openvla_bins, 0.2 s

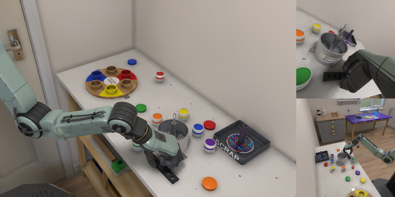R 46 215 967, -2 79 61, 99 -6 11, 34, tips 19 29 148, 31 83 150, 8 83 150, -14 49 79. Base. Camera 796, 2 -79 -61

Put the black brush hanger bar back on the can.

129 131 131 128 128 128 47 128 134 128 128 123 128 128 122 128 128 128 128 128 128 128
